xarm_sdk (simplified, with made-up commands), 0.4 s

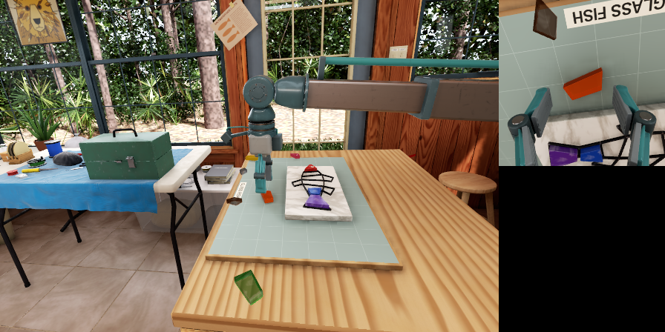R 902 -162 60, 0 0 -100, -30 -96 -1, 66. Base. Camera 944 466 346, -1 -93 -36, -100 3 -6
arm.set_servo_cartesian([902.1, -162.3, 59.6, -179.7, -0.1, -17.2])
arm.set_gripper_position(589)
base.move(0.0, 0.0, 0.0)

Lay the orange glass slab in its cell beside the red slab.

arm.set_servo_cartesian([902.2, -162.2, 45.6, -179.7, -0.1, -17.2])
base.move(0.0, 0.2, 0.0)
